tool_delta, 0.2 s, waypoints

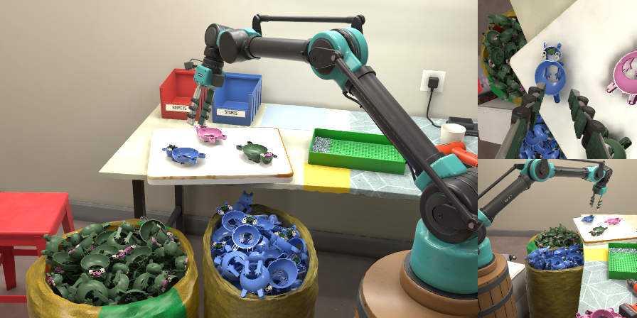R -113 701 1712, -27 95 -18, 63 32 71, 38. Camera 1540, 1 44 90, 100 -2 0

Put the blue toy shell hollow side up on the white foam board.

R502494483500500500535
